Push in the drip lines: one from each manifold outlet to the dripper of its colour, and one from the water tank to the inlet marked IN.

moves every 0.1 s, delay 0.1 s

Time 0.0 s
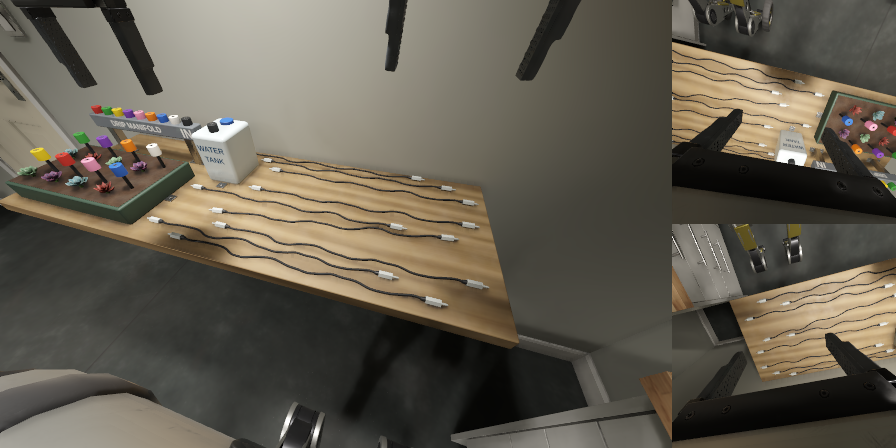C544 R529514319500600500404500528110e571472262 L425524343500600500404500528110e396485279 E517545

hold
R500497500 L500497500
R500490500e500491500 L500490500e500491500
R500482500e500482500 L500482500e500482500
R500478500e500478500 L500479500e500478500
R500481500e501479500 L500481500e499480500
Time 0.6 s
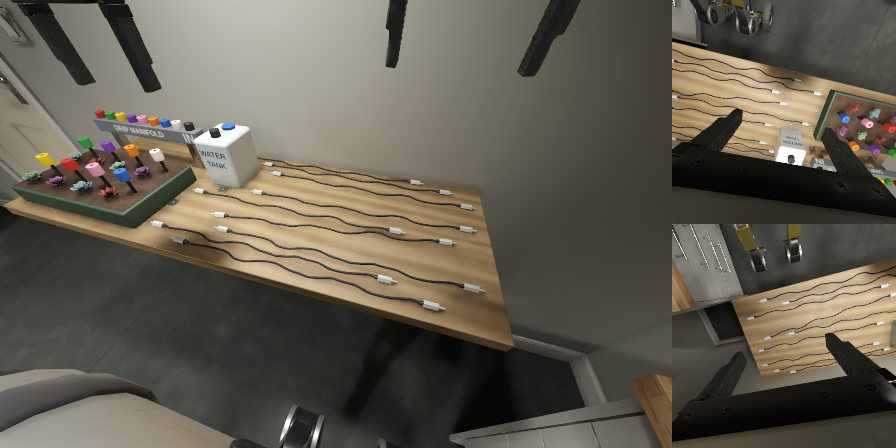C544 R529513319500600500404500528110e571472262 L424524343500600500404500528110e397485279 E517545

R500487500e501484500 L500486500e499485500
R500495500
R500499500
hold
hold
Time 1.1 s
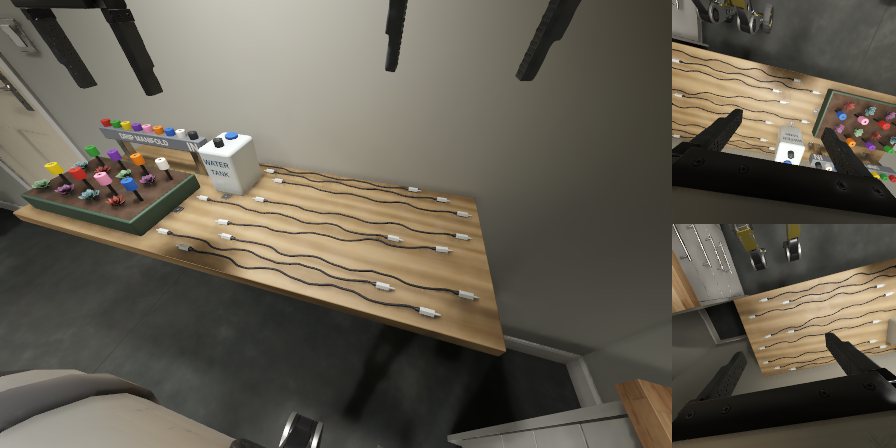C544 R529514319500600500404500529110e571472262 L424524343500600500404500528110e396485279 E517545

R502501499500502500460 L500499500500500500460
R504502498500505500460 L500500500500500500460
R508504496500509500460 L500500500500500500460
R511507493500513500460 L500500500500500500460
R514509492500516500460 L500500500500500500460
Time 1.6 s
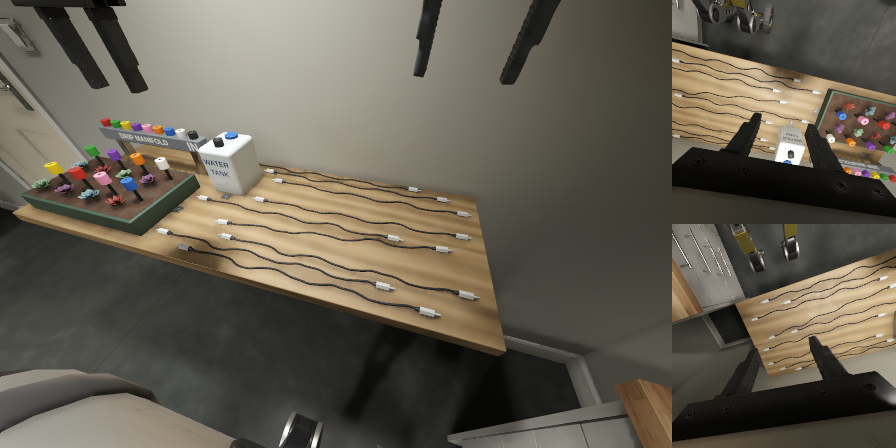C544 R532516317500600500408500540038e574472260 L424524343500600500404500528032e396485279 E517545

R515509492500518500483
R516509491500519500500e511495486
R516509491500519500500e511495485
R516509491500518500500
R516509491500518500500
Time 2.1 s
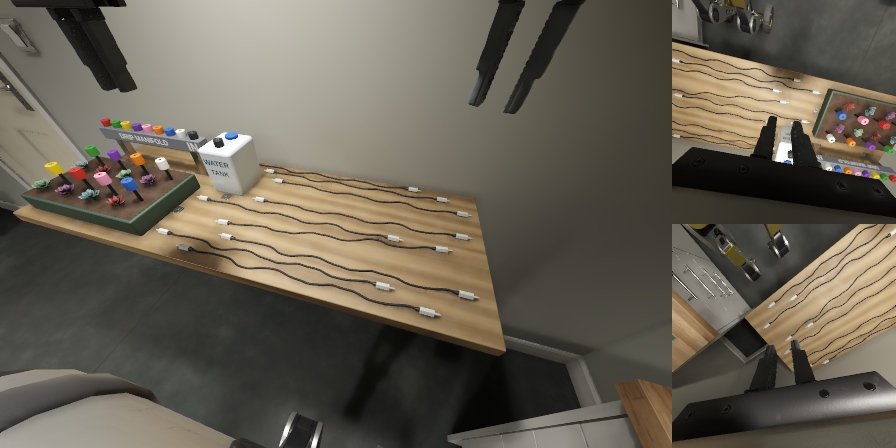C544 R540521313500600500427500569021e581470253 L424524343500600500404500528021e396485279 E517545

R516509491500519500500e518504492
R515509491500519500500e521508495
R516510492499518500500e520508495
R516510492500518500500e516505492
R516510491500519500500e516505491
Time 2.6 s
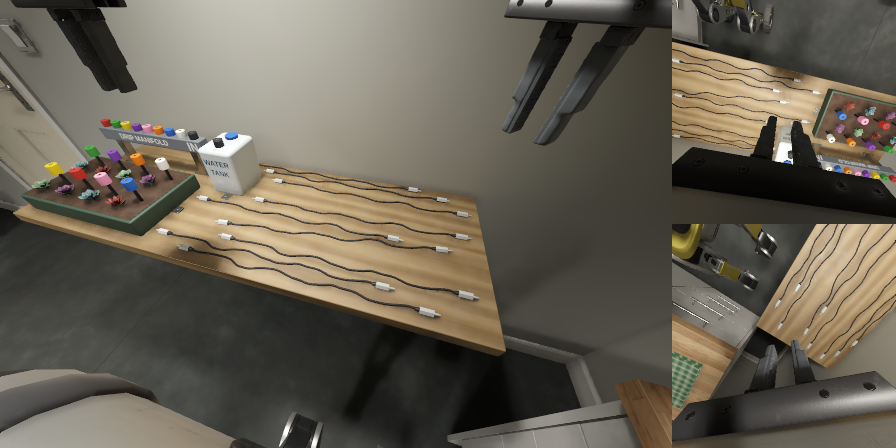C544 R548526308500600500452500588021e589473250 L424525343500600500404500528021e396486279 E517545

R516509491500519500500e517508492
R516509491500519500500e518510493
R516509491500518500500e517510493
R516509491499518500500e515507491
R516510492499519500500e514508491
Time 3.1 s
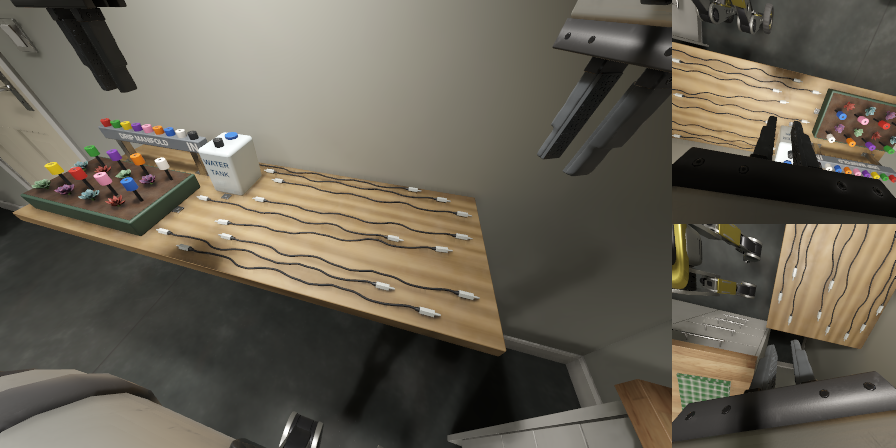C544 R556531304500600500485499599021e598477245 L424524343500600500404500528021e396485279 E517545

R515510492500519500500e515510491
R515509491500519500500e515510490
R516509491500518500500e515510490
R516509491500518500500e515511491
R516510491500519500500e514511490
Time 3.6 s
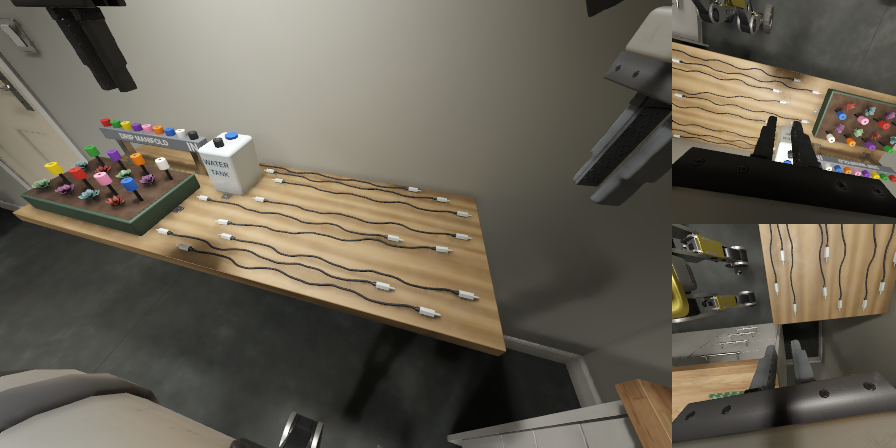C544 R566537299499600500523500597021e608483239 L424524343500600500404500528021e396485279 E517545

R516509492500519500500e513511490
R514508492500517500500e513513492
R512507493500514500500
R509506495500510500500
R505504497500507500500
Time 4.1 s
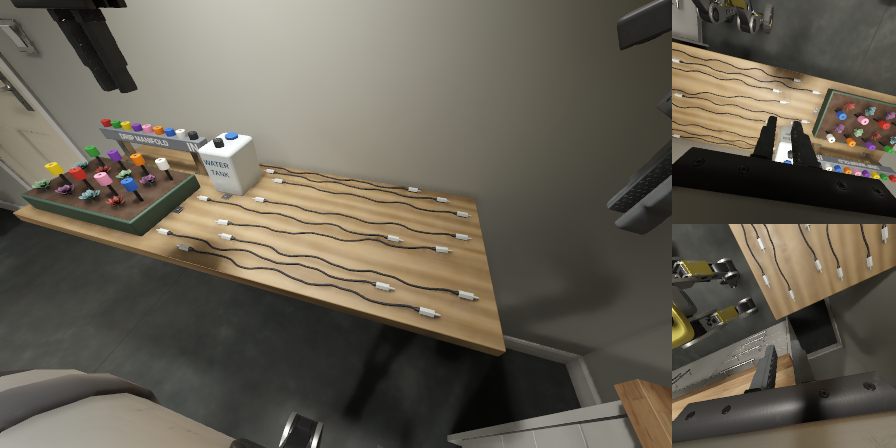C544 R572541295499600501548500588021e613488235 L424525343500600500404500528021e396486279 E517545

R503501499
R501500500
hold
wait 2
L499500500
L496500500502500501500
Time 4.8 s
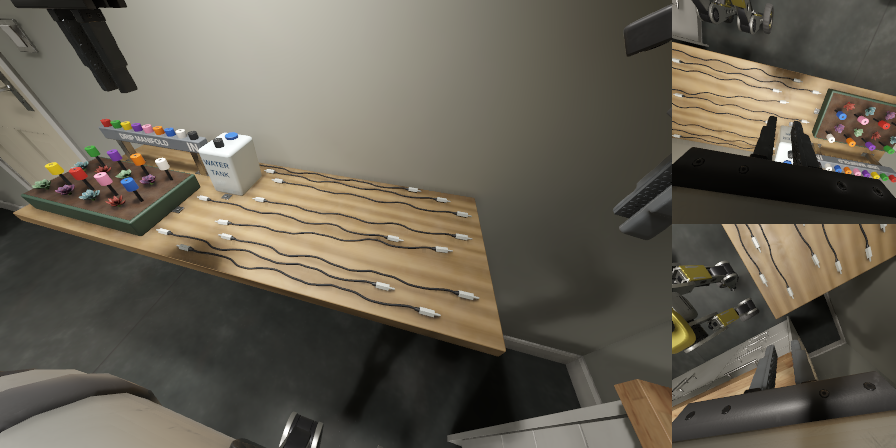C544 R573541294499600501552500585021e614489234 L424525343500600500404500528021e396486279 E517545

L493501501503500502500
L491502501504500503500
L488504501504500504500
L486504501506500505500
L484504502507500506500e493503489
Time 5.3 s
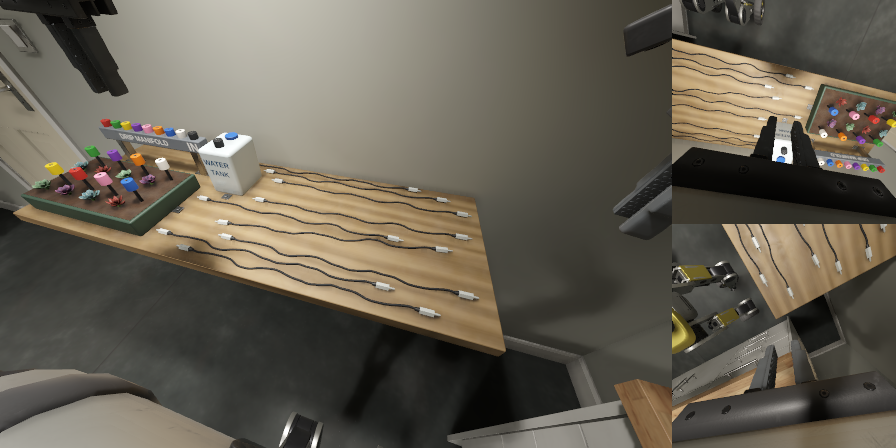C544 R573541294499600501552500585021e614489234 L419526344494600508404492528021e393488276 E517545

L483504502508501506500e493503488
L482504503509502507500e491506487
L482505504510502507500e489509487
L482505504511502508500e488510487
L483505505511504508500e488512487
